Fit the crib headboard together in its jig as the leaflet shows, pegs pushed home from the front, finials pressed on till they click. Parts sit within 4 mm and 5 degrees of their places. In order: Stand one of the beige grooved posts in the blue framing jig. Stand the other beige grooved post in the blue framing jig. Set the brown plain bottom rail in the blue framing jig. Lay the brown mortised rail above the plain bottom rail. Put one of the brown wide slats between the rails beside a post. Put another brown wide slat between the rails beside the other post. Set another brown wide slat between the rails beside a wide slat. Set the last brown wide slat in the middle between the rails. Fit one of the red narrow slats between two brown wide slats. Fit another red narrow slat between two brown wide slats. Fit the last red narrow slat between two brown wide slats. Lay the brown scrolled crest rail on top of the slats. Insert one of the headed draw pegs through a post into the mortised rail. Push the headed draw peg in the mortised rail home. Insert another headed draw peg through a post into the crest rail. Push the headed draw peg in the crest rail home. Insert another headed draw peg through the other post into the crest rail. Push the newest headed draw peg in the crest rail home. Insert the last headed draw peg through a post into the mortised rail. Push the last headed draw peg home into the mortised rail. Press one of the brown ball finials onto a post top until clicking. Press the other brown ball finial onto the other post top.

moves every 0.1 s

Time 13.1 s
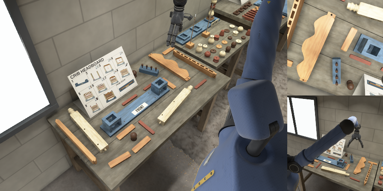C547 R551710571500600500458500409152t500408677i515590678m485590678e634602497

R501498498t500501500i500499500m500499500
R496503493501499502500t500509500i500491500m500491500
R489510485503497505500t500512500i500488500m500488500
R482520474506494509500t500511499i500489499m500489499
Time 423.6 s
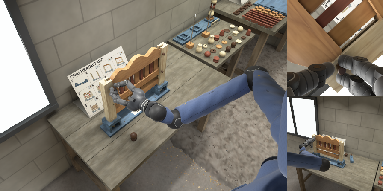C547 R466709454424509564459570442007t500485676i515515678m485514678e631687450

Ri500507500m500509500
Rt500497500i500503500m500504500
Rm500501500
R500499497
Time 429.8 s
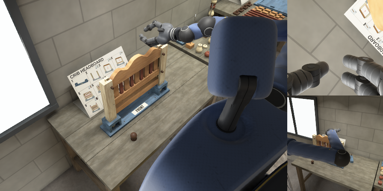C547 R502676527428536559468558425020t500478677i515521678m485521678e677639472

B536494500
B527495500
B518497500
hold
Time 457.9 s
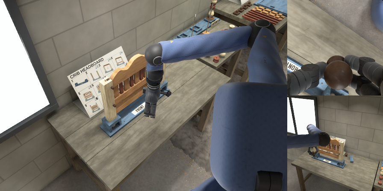C547 R513735443499600500475500403023t500478676i515523678m485523677e616631455

R528450503e533472488
R523458502e525468488
R517468501e518468489
R510480501e510478493
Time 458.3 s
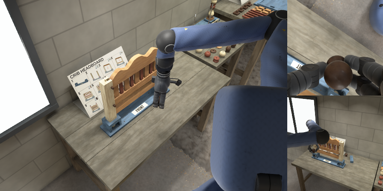C547 R522720445500600500475500403023t500478676i515523678m485523677e628619450

R503490500e505489497
R500497499e502500500
Re501502500
hold
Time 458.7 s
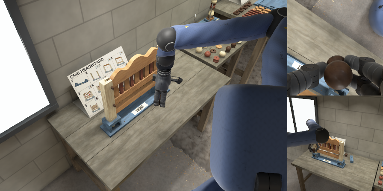C547 R523719445500600500475500403023t500478676i515523678m485523677e628616450

hold
B501498500
B506493500
B514485500
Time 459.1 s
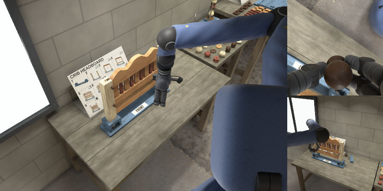C547 R523718447500600500475500403023t500478676i515523678m485523677e629616451

B522477500
B528469500
B533463500
B538458500
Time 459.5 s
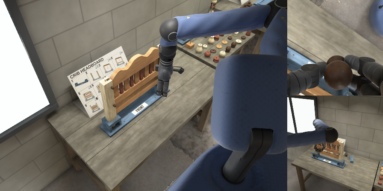C547 R527719465500600500475500403023t500478676i515523678m485523677e632616467

B541455500
B542454501
B542454501
B541455500
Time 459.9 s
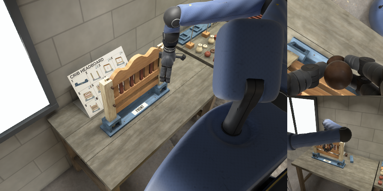C547 R533719490500600500475500403023t500478676i515523678m485523677e637616492

B538458500
B534462500
B528469500
B522476500
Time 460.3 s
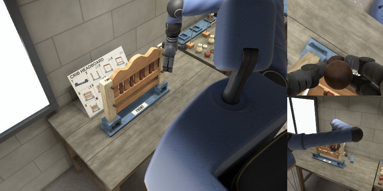C547 R537719510500600500475500403023t500478676i515523678m485523677e642616512

B515484500
B507492500
hold
hold
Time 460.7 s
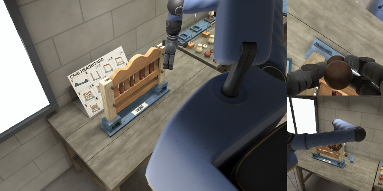C547 R538718513500600500475500403023t500478676i515523678m485523677e643616518

Ri500478491
hold
hold
hold
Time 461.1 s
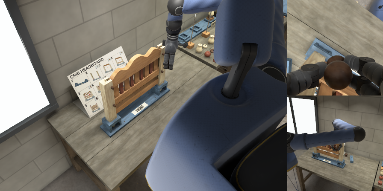C547 R538719514500600500475500403023t500478676i515523677m485523677e643616518

hold
hold
R500485499e502485496
R500473501e502467492
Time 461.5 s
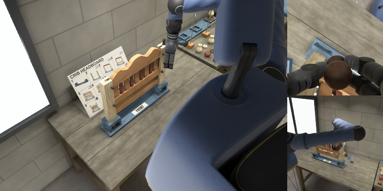C547 R538715514500600500475500403023t500478676i515523677m485523677e643614518

R499463502e503462490
R499462502e504471491
R498461504
R494457513
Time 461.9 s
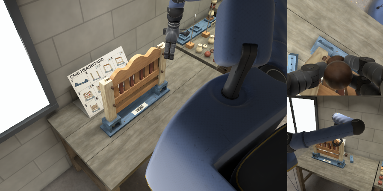C547 R538700516500600500475500403023t500478676i515523677m485523677e644600514

R488453525e489472495
R482457532e481458492
R479465535e475450488
R482480528e477459489
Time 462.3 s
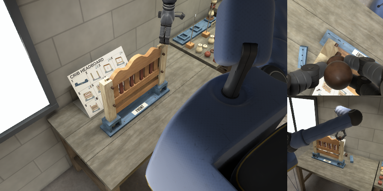C547 R530685529500600499475499403023t500478676i515523677m485523677e637584510

R488493520e483472492
R495506510e491490498
R499514504e497504503
R501512499
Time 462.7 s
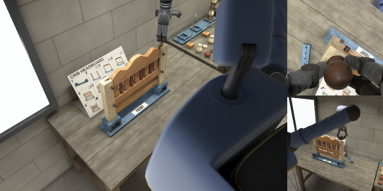C547 R528688534501600499475500403023t500478676i515523677m485523677e631577509

R500505498
hold
hold
hold
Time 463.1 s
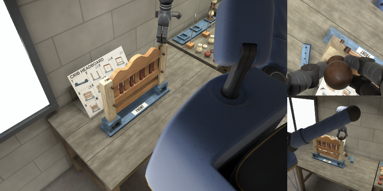C547 R528689534500600500475500403023t500478676i515523677m485523677e631578509

hold
hold
R499498499
R499498499
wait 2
R500504499499500499500
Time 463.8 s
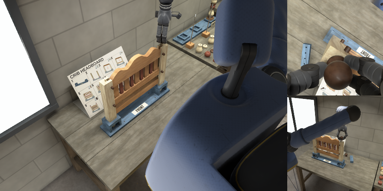C547 R528688534500600500475500403023t500478676i515523677m485523677e631578509

R500510500
R500512501499500499500
R500511499
R500509498
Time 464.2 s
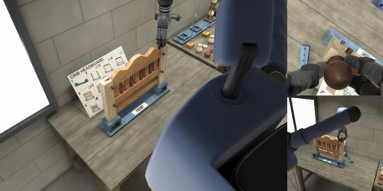C547 R528693535502600498475499403023t500478676i515523677m485523677e629580511

R500508498
R500505498
hold
hold
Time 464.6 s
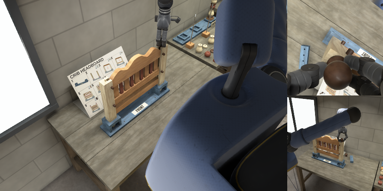C547 R528695534501600499475499403023t500478676i515523677m485523677e629581511

hold
R500499499500500500500
hold
hold
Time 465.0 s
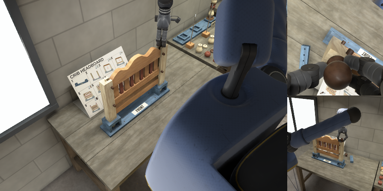C547 R528695535501600499475499403023t500478676i515523677m485523677e629582511

hold
R500498498
hold
hold
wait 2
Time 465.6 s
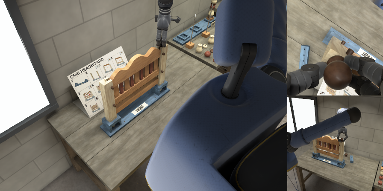C547 R528695535501600499475499403023t500477676i515523677m485523677e630582511

R500499498t500512496i500488496m500490497
R500501498t500501500i500499500m500499500
R500502498500500499500t500499500i500501500m500501500
Rt500498500i500503500m500503500
Rt500496500i500503500m500504500
Rt500490500i500508500m500508500
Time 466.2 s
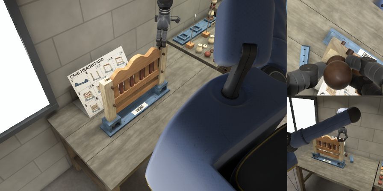C547 R528695535502600499475499403028t500476675i515526677m485526677e629581511

Rt500486501i500511500m500510500
Rt500486501i500512500m500506500
Rt500495501i500511502
Rt500500501i500510502
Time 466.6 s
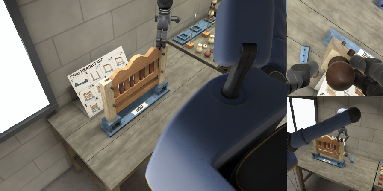C547 R528696535502600498475499403049t500462676i515533676m485534678e629582511

R499499497t500502500i500509502
R499497498
R499494498i500498501
R500493498i500495500
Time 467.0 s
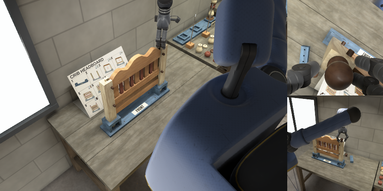C547 R528695535502600499475499403051t500464676i515540678m485534678e629581511

R500489498i500494499
R500482498i500496499
R497475498i500498500
R494472499e496488495
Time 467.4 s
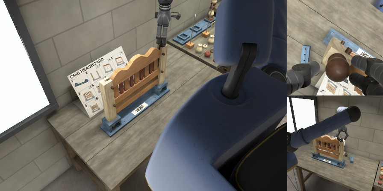C547 R528689534502600499475499403048t500464676i515535678m485534678e630579510

R485478499e486489498
R473490500500499500500e474493503
R462504502500498500500e463499508
R455515506500496500500e455505511
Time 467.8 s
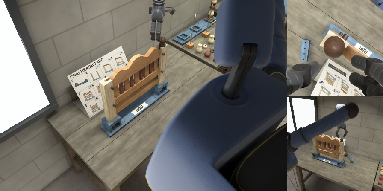C547 R520684535502600498476499403048t500464676i515534678m485534678e619575510

R456528510500493500500e455513513
R462541516500490501500e460521515
R472551521500486502500e467528516
R480556524500484502500e473531515
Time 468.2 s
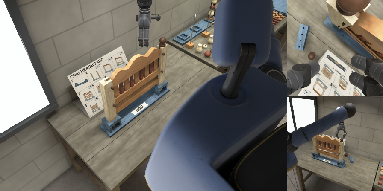C547 R502700541502600497490498401048t500464676i515534678m485534678e601581515

R485558525500482503500e475533514
R486558525500480503500e475533513
R487558525500477503500e475534512
R487558525501475503500e473535511
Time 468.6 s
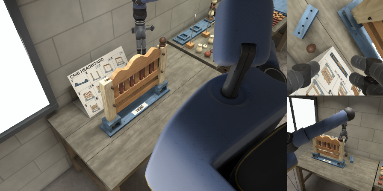C547 R495725552501600496519496402048t500464676i515534678m485534678e589594520

R487559525501474503500e473535509
R488559525501472503500e471535507
R488557524501471504500e475546509
R488556524501471504500e485561511
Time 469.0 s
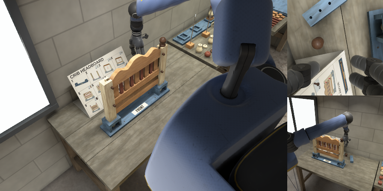C547 R489750563499600495555496417048t500464676i515534678m485534678e577608523

R489555523501472504500e488570510
R491552522501473503500e486567506
R492542518501477503500e486557502
R494530513502484502500e487540499
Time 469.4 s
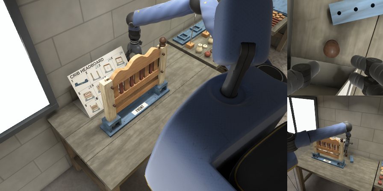C547 R484771572497600493582498443048t500464676i515534678m485534678e571633525

R497518507502490501500e489524500
R499506502
R500500500501499501500
hold
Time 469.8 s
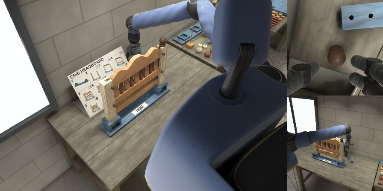C547 R483776574496600494587500451048t500464676i515534678m485534678e569638525

hold
R500508498
R501517498
R501523499
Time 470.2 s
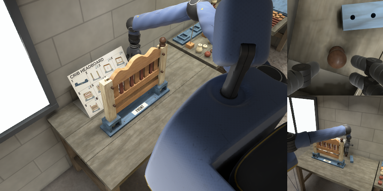C547 R483779574496600494587501451048t500464676i515534678m485534678e568641525

R501524500
R500523499
R500518499
R500513498
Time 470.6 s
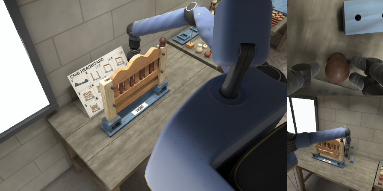C547 R483790574496600494587500451048t500464676i515534678m485534678e566647524

R500509498
R500504499
R500501499
hold
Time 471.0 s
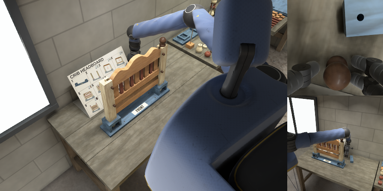C547 R483793574496600494587501451048t500464676i515534678m485534678e565649524

hold
Rt500504500i500496500m500497500
Rt500511500i500488500m500489500
Rt500511500i500488500
Rt500512500i500488500m500489500
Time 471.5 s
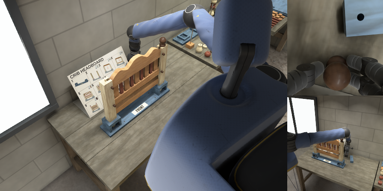C547 R483793574496600494587501451031t500473676i515525678m485526678e565649524

Rt500511500i500488500m500489500
Rt500504498i500497498m500498499
Rt500514494i500489495m500490496
Rt500524488i500482491m500483492
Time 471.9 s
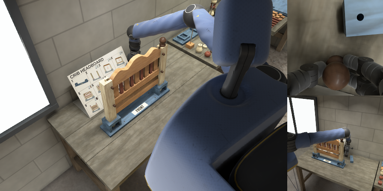C547 R483793574496600494587501451024t500476677i515522678m485524678e565649524

R500496498t500526488i500479492m500480492
R500486498t500527488i500479492m500479492
R500473498
R502461496t500525489m500480493
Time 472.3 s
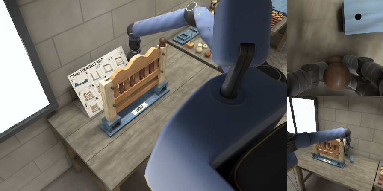C547 R483788574496600494587501451021t500478675i515521678m485522677e567646524

R504452492i500478492
R508445484
R510439478e524461502
R512437474e524459500
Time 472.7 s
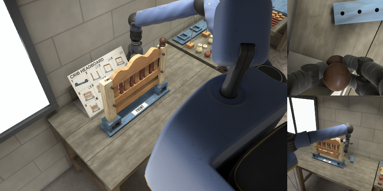C547 R486766569495600495587502451021t500478676i515521678m485522677e578631526

R512437474e526463499
R512437473e526467498
R512436474e524465496
R512437473
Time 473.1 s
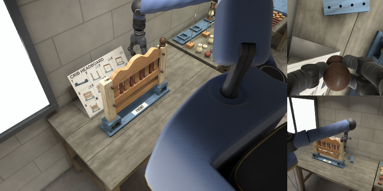C547 R492741558495600495587502451021t500478676i515521678m485522677e591614525

R512436473
R511436472
R510437472
R509438470499501499500e516469490
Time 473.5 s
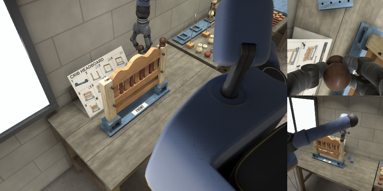C547 R497715548495600495587502451021t500478676i515521678m485522677e603601522

R508439467e514469489
R505440464499502499500e511471489
R502442461498503499500e508473489
R497446456498504499500
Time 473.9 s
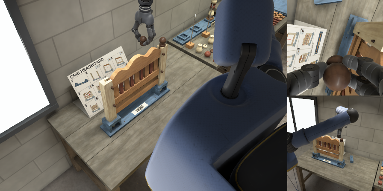C547 R500691534495600495585502448021t500478676i515521678m485522677e610588517

R491452451499505499500e498476490
R482465446499507499500e487462484
R474478442499509499500e476448476
R467493441499511499500e467457479
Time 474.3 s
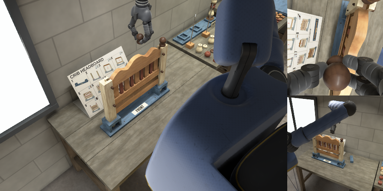C547 R494676513495600496580501440021t500478676i515521678m485522677e606571510

R462505442499512500500e462482491
R460511444499515500500e459499500
R459512446499518500500e456505502
R458510446499522501500e453507501
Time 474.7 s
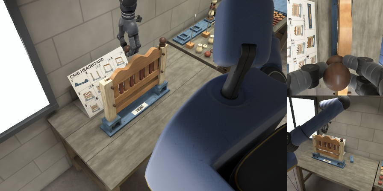C547 R479680490496600497565501424021t500478676i515521678m485522677e588566507

R459507446499525501500e453507499
R461503450499527501500e456506497
R465500456499528501500e459506496
R469498463499528501500e464505495
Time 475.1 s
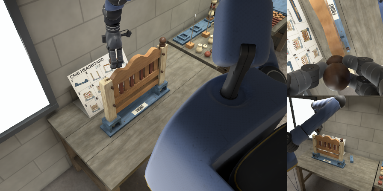C547 R463682470494600499532501405021t500478676i515521678m485522677e569567504

R474499468499526501500e468505495
R480504476499520501500
R486509483500513501500
R493515491500507500500
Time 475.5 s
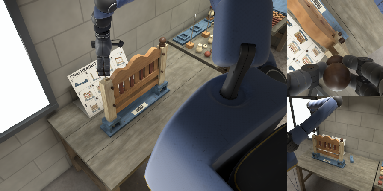C547 R455684460493600500503500400021t500478676i515521678m485522677e557569502

R497516496
R499510498
R500504498
R500499498500500501500
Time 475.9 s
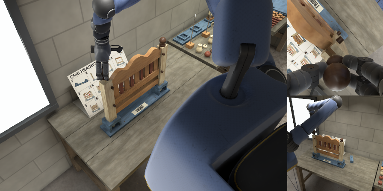C547 R454689459494600500501500400021t500478676i515521678m485522677e554572503

hold
R500499499
R501502499500500502500
R502504499499500504500
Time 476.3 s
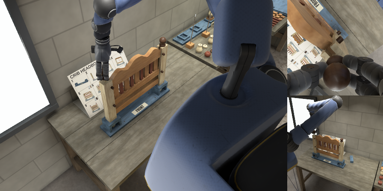C547 R454689459492600500501500400021t500478676i515521678m485522677e556573504

R503505499499500504500
R502506499
R500507498500499501500
R499508498
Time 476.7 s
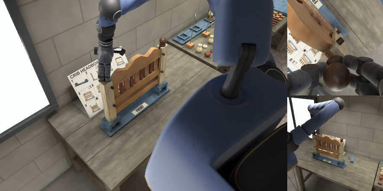C547 R455692459488599499501499400021t500478676i515521678m485522677e558576506

R500508499
R501508499e499504501
R501505498
hold
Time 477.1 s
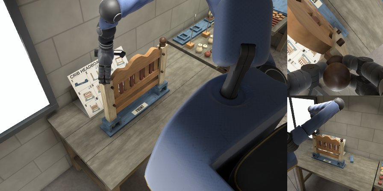C547 R455694459488599499501499400021t500478676i515521678m485522677e558577507

hold
hold
R499499499500500500500
hold
hold
